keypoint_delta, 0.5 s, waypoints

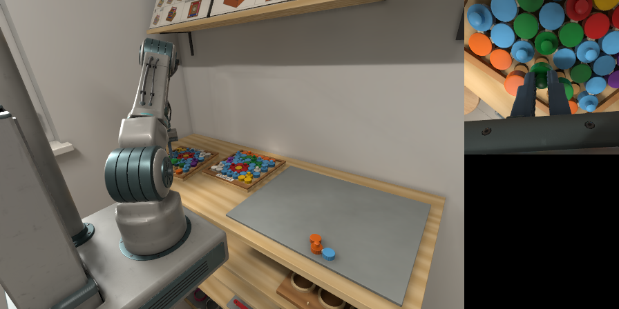R -334 449 1038, -1 100 0, 97 1 24, 13. Base. Camera 524, -4 41 91, 100 9 0

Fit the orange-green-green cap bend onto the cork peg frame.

R500521501512501502488500496 B500500500
